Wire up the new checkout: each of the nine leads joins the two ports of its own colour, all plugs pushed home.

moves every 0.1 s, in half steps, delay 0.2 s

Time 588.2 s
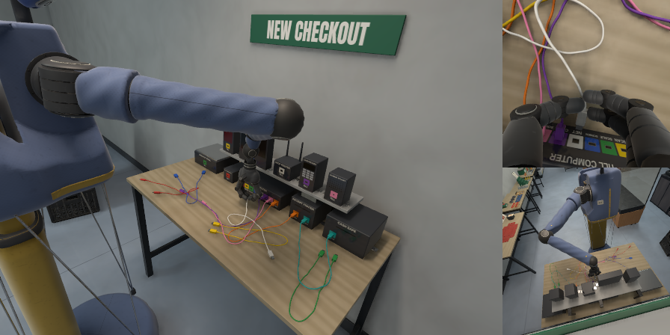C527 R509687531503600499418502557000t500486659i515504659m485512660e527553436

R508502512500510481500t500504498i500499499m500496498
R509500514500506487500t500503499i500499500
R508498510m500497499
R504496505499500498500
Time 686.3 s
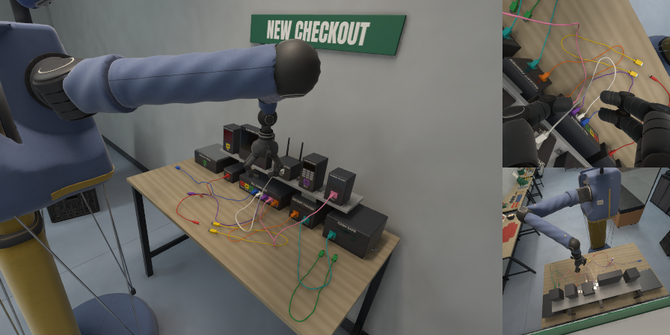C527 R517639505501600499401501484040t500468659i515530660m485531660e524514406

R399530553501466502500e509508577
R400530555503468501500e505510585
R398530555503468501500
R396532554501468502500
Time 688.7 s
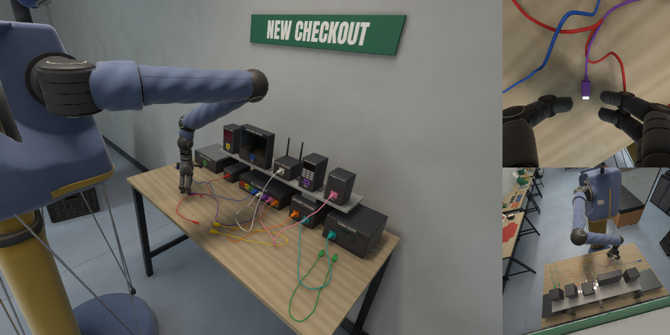C527 R429689550500600499505499400040t500468659i515530660m485531660e504541504

R517504501500496500500t500506500i500495500m500495500e509496491
R538512500502492499500t500507500m500489500
R545514502502492499500i500495500m500495500
R542516501500494500500t500503500i500495500m500495500
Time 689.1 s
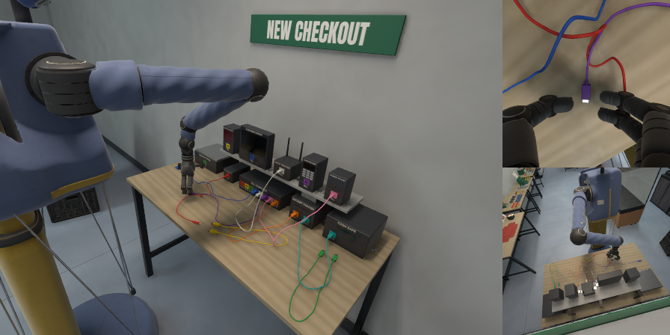C527 R433690551500600500508500400032t500472659i515527660m485527660e506540502

R526518502500496500500i500495500m500497500e512518479
R508520499t500502500i500495500e509532482
R500518500t500503500e507542483
R497514499t500500499i500499499m500498499e507538483
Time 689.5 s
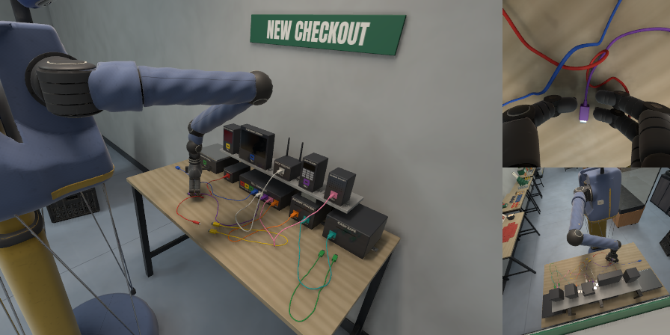C527 R440695551500600500512500401024t500475659i515522660m485521660e508544497

R497508499t500504498i500496498m500495498e504526488
R496504499t500500499i500499499m500499499e501514496
Rt500504499i500496499m500497499e500502500
Rt500500501i500501501m500502501
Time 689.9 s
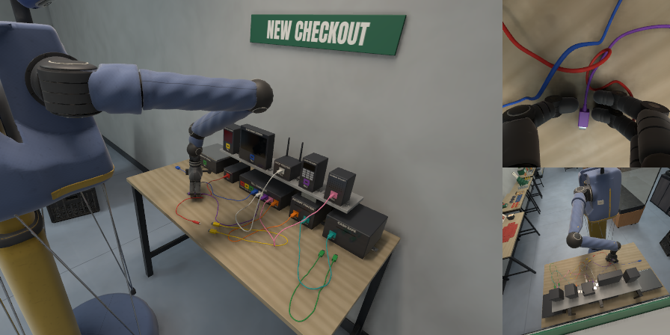C527 R440697551500600500511500401018t500478657i515519659m485518659e509549495

R498498501i500502501
Rm500503501
Rt500504501i500497501m500497501
R499500498t500505501m500496501
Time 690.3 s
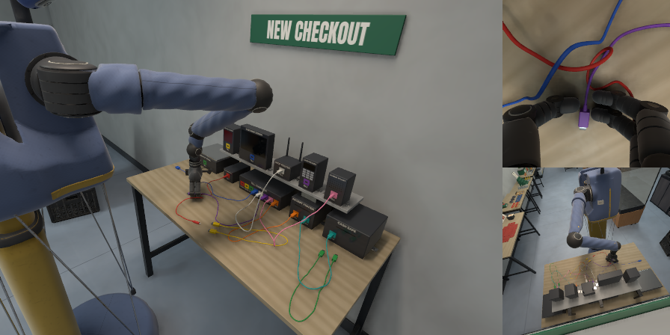C527 R440697551500600500511500401018t500479658i515519659m485519659e509549496

Ri500496500
R497500499t500504500i500495500m500495500
R496500499t500503500i500495500m500495500
Rt500503500i500495500m500495500
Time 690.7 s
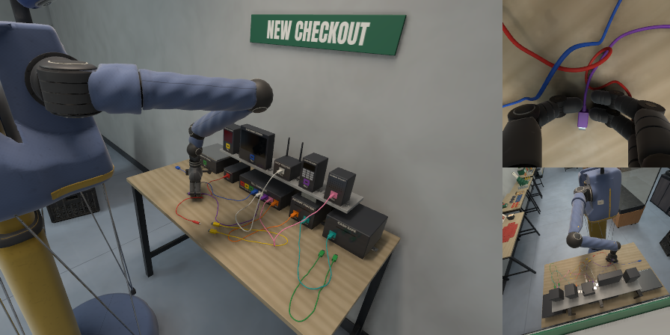C527 R440697551500600500511500401009t500484659i515515660m485515660e509549496

Rt500498500i500495500m500501500
Rt500498500i500495500m500501500
Ri500495500
Ri500495500
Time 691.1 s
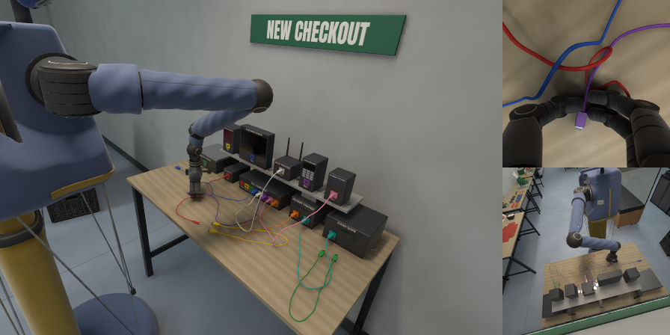C527 R440697551500600500511500401005t500484658i515509660m485513660e509549496

Ri500495500
Rt500502500i500500499m500499500
Rt500504499i500499499m500498499
Rt500506498i500498499m500496499
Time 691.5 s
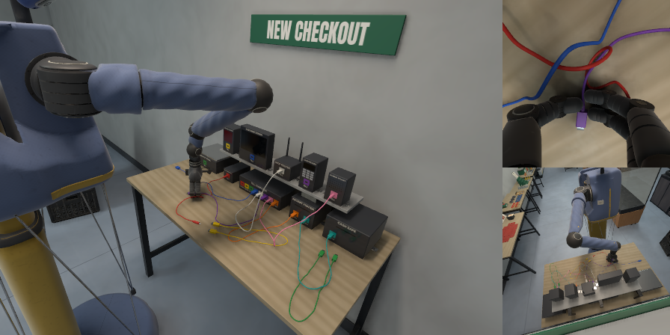C527 R440697551500600500511500401003t500483659i515505660m485513660e509549496

Ri500497498m500496498
R497494499t500505498
R497488499m500496499
R496480499t500504498i500497499
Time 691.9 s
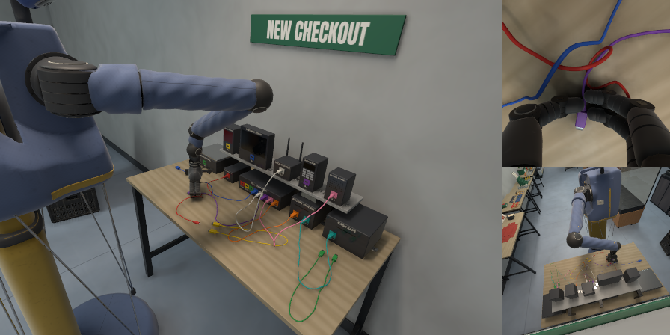C527 R440697551500600500511500401001t500486658i515506659m485512659e509549496

R496476499t500502499i500498500m500498500
R498474501
R498474501
R498482501m500497499
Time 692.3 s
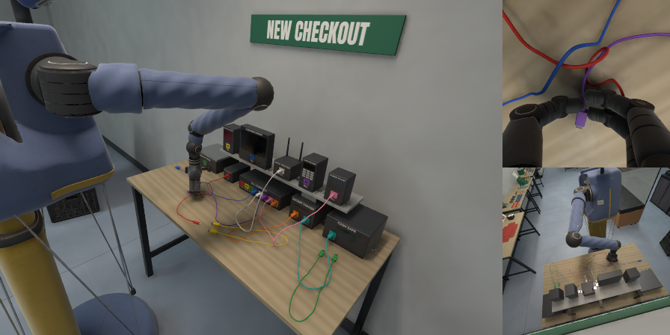C527 R439693551500600500511500401001t500485659i515505660m485512660e509546495

hold
hold
hold
hold
R503476489500512500500
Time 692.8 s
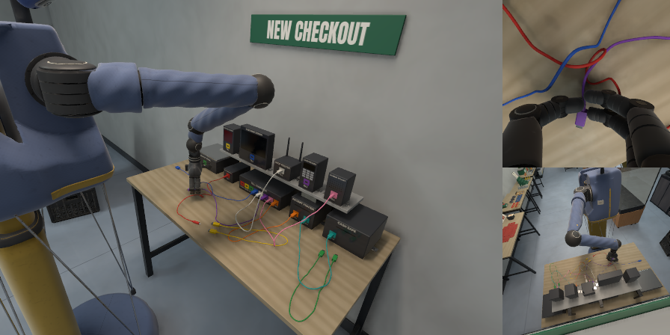C527 R439691551500600500511500401001t500485659i515505660m485512660e510544495

R507454477500526500500
R513436468500532500500
R516424461500532500500t500503499e527452449
R521408455500530500500t500504498e527438436
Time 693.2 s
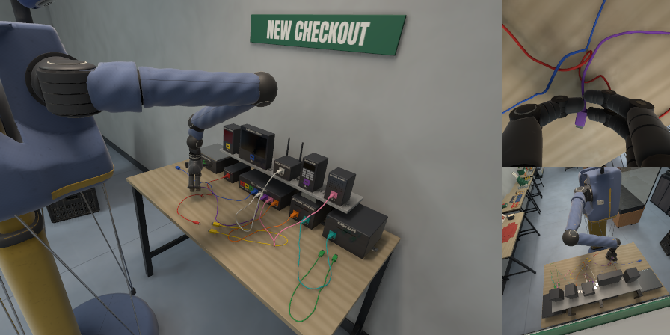C527 R441682546500600500496500400001t500485659i515505660m485512660e513540488

R523400448500530500500i500497499m500496499e528432425
R526396445498532501500t500505497i500497498m500496498
R527398442498532501500i500496498m500495498
R532400439497532499500t500506497
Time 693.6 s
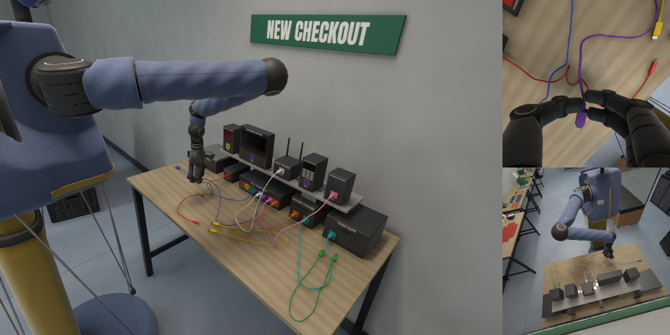C527 R447662536500600501473501404000t500485659i515505660m485512660e519525473

R535406434497530499500e516440398
R539414428498530501500e512444384
R544420422498532501500e511456370
R549424420498532501500e507466363
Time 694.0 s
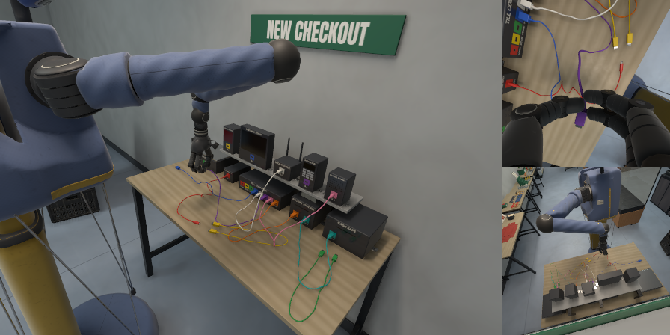C527 R455642521500600501451501413000t500486659i515504660m485512660e523512450

R551426418498532501500e499474359
R551428418498532501500e493478353
R552428417498530501500
R552430417496530499500
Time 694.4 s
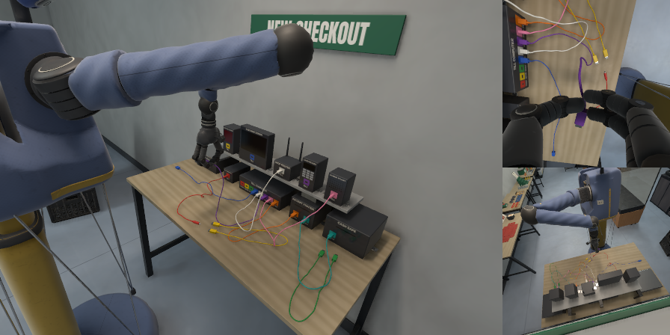C527 R467626504500600502432501427000t500486659i515504660m485512660e524505419

R554430416496532499500
R562438420497532499500e470514360
R567448423497530499500e468524367
R569466435498528501500e467520395
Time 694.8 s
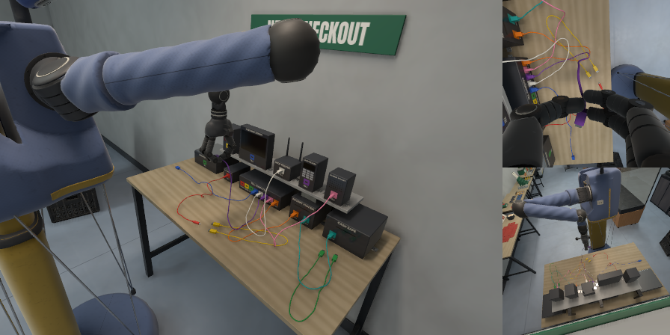C527 R480612486500600501417501445000t500486659i515504660m485512660e519506388

R568482450497524499500e471508421
R571492455497522499500e470500436
R586500454497526499500e471504438
R601510456497530499500e476510447
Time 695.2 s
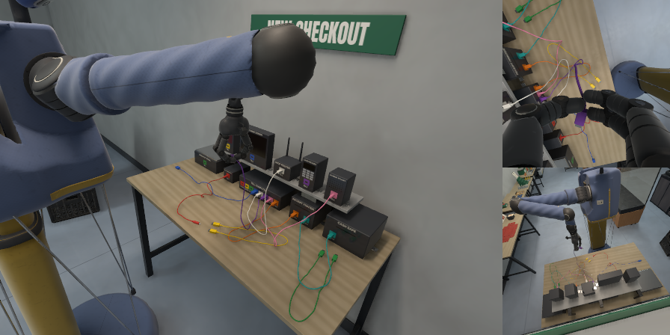C527 R495608474500600501408500462000t500486659i515504660m485512660e512508369

R608524464497532499500e487522462
R607536481499532498500e498522488
R600552509499532496500
R589564533499530496500
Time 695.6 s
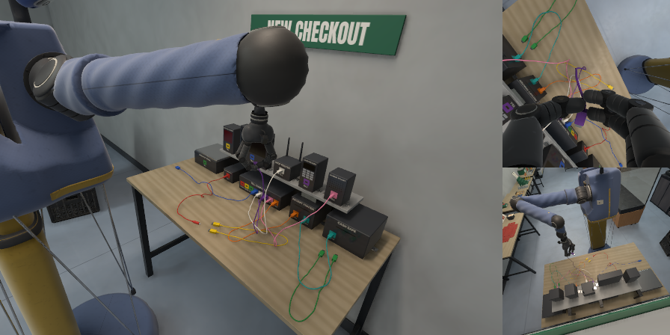C527 R518613467499600501401499484000t500486659i515504660m485512660e509511362

R580570549499532496500
R575572555501532496500e531494574
R572574556501530497500e531498580
R569572555501530497500e530504583
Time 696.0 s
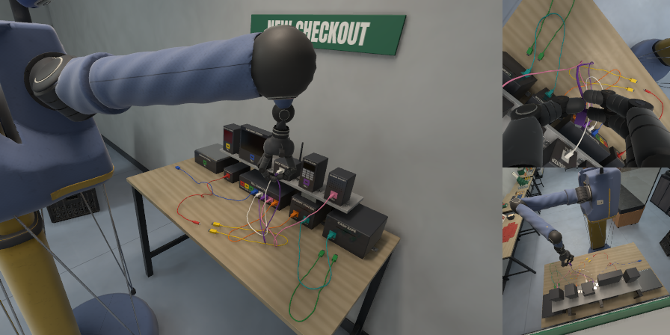C527 R536628477499600499400499508000t500486659i515504660m485512660e515509377

R564566552501532497500e527510582
R556554549503532495500e523520568
R547538545504530488500e519538544
R537524540505528484500e515554520
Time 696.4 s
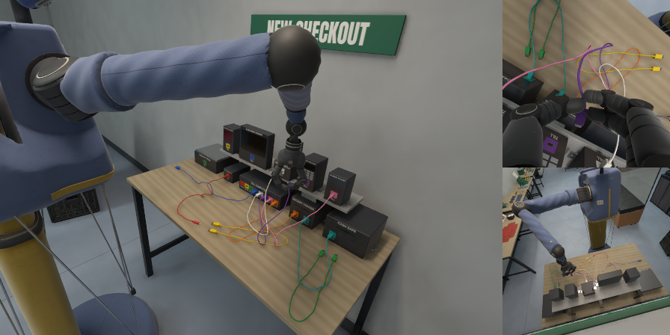C527 R550643488499600499405500531000t500486659i515504660m485512660e521510394

R524510528504528482500e511552507
R515504518502528480500e508544506
R506500513500528481500e507534508
R504498511499524484500e506520517
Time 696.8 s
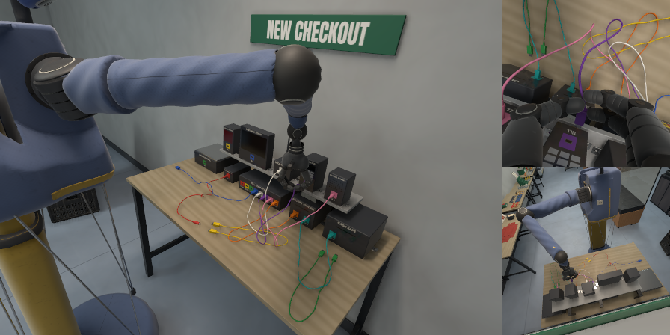C527 R557646494511599500414510550000t500486659i515504660m485512660e523519397

R504498511501514489500t500504498
R505498509i500498499m500496498
Rt500503499m500497499
R498496501
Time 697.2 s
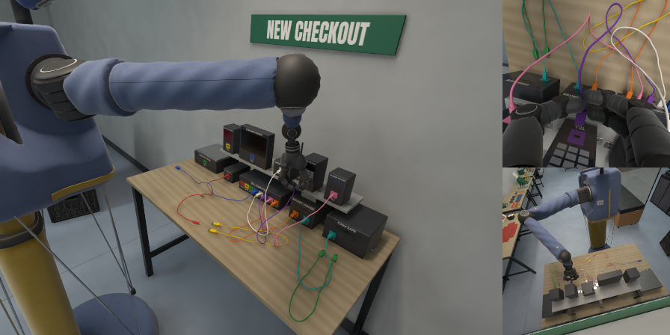C527 R559647497519598498422516560000t500486659i515504660m485512660e524521400

hold
hold
R506492511496496499500
R513490519493492498500
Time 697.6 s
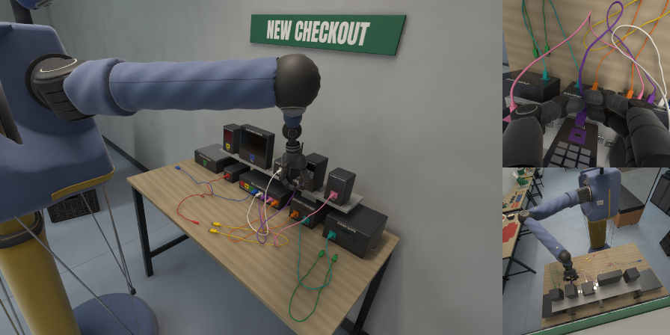C527 R559646497519598498421516560000t500486659i515504660m485512661e524521400

R513494519496492499500
R508500510
R504504507
R504504505
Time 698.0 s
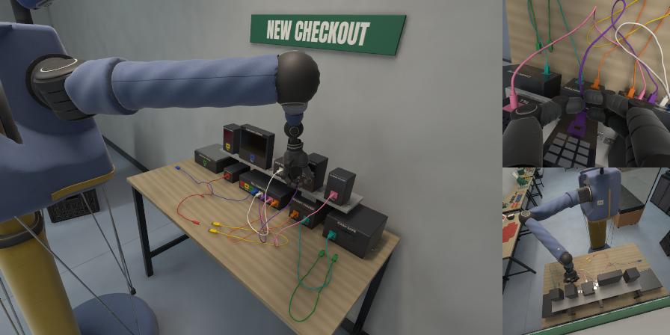C527 R562646500519598496419518555000t500486659i515504660m485512661e525520405

R504500505
R501494504
hold
Rm500496498
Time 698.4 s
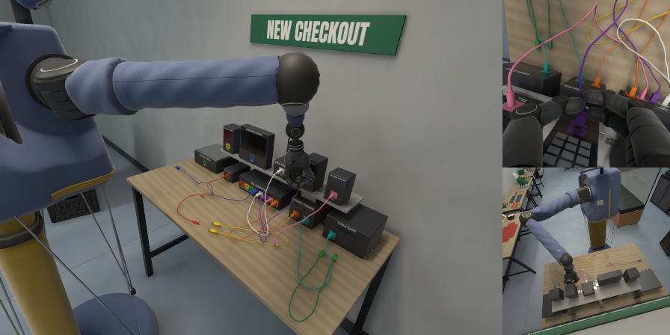C527 R564647501519598496419518555000t500486659i515504660m485512661e525520407

R499496503t500504498
Ri500497498
Rt500505497m500495497
Ri500496498m500494497
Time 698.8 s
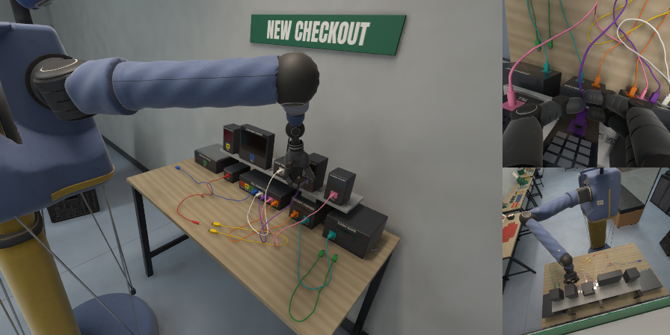C527 R564647501519598496419518555000t500486659i515504660m485512661e525520407

hold
R496496499t500505497
R492496496
R492496494i500497498m500495497
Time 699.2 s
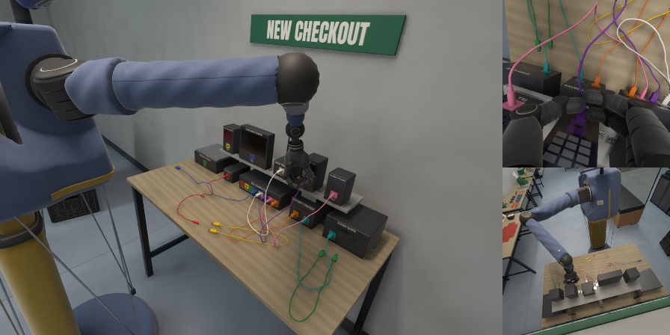C527 R563647501520598496419518555000t500486659i515504660m485512661e525520407

R492496494t500503498i500498499m500496498
R494492496i500499499
R497490497
R501492502
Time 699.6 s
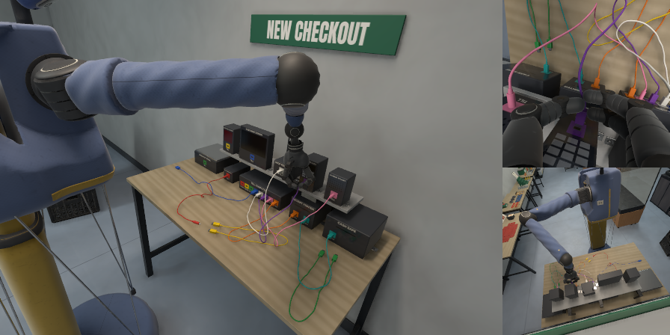C527 R563647500520598496419518555000t500486659i515504660m485512661e525520405

R504496507
R505498509
R502496506
R501496504i500498499
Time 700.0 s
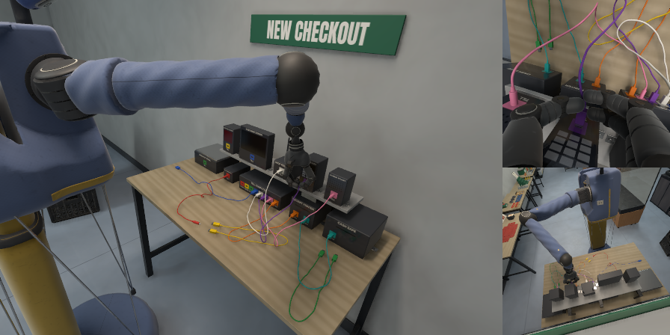C527 R564646501519598496419518555000t500486659i515504660m485512661e525520407

hold
Rt500504498i500497499
Rm500495498
Rt500506497i500496498m500494497
